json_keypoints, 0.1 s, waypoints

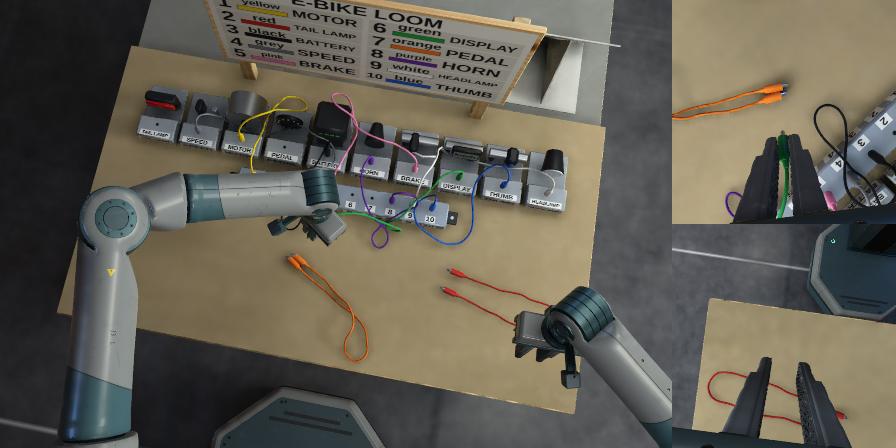R 449 -401 1032, -18 1 -98, 0 100 0, 28. L 619 52 936, -6 7 -100, 60 80 2, 12. Base. Camera 340 -67 2308, 22 5 -98, 19 -98 -1
{"right": {"points": [470.7, -401.5, 1149.9, 449.3, -424.7, 1031.7, 449.4, -377.0, 1031.9]}, "left": {"points": [626.5, 43.7, 1055.8, 628.4, 64.5, 936.6, 609.5, 39.1, 936.1]}, "base": [0.0, 0.0, 0.000]}

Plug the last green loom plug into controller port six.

{"right": {"points": [470.1, -401.9, 1149.6, 449.3, -425.1, 1031.3, 449.5, -377.4, 1031.5]}, "left": {"points": [636.0, 34.5, 1060.6, 687.7, 22.8, 952.5, 679.6, 4.6, 952.4]}, "base": [0.2, 0.8, 0.000]}
